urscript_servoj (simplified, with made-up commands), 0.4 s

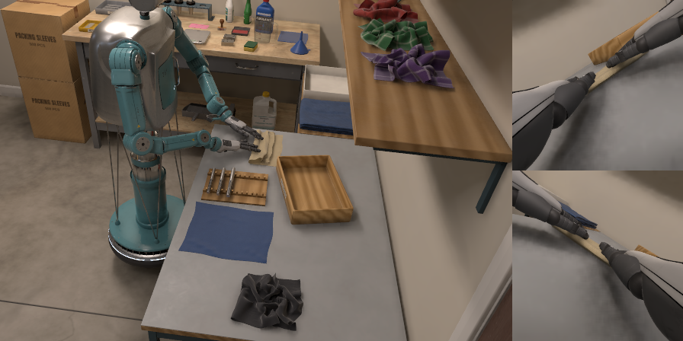R joints 10 19 -45 91 -17 -29 57, 448 -46 771, 27 31 -91, 92 18 34, 29, tips 56 104 75, 27 144 97, 3 152 104. L joints 28 32 -72 92 -27 -35 93, 448 69 770, 27 -31 -91, -93 18 -34, 28, tips 55 -104 74, 27 -143 96, 4 -150 105. Torso joints 364. Base. Camera 683 -1730 1960, -7 80 -59, 99 13 6
right: servoj([0.1828, 0.3343, -0.7936, 1.5937, -0.2918, -0.5070, 0.9978])
right: rq_move(178)
right: set_thumb([0.056, 0.104, 0.075])
right: set_index([0.027, 0.144, 0.097])
right: set_middle([0.003, 0.152, 0.104])
left: servoj([0.4820, 0.5626, -1.2552, 1.6135, -0.4754, -0.6093, 1.6161])
left: rq_move(181)
left: set_thumb([0.055, -0.104, 0.074])
left: set_index([0.027, -0.143, 0.096])
left: set_middle([0.004, -0.150, 0.105])
set_torso([0.364])
set_base([0.000, 0.000, 0.0000])

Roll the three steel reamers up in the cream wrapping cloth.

right: servoj([0.2406, 0.3247, -0.8084, 1.5362, -0.2435, -0.4991, 0.9872])
right: rq_move(182)
right: set_index([0.027, 0.144, 0.096])
right: set_middle([0.004, 0.150, 0.105])
left: servoj([0.5377, 0.5461, -1.2803, 1.5599, -0.4366, -0.5867, 1.6238])
left: rq_move(178)
left: set_index([0.027, -0.144, 0.096])
left: set_middle([0.003, -0.152, 0.104])
set_base([0.000, 0.000, 0.0001])
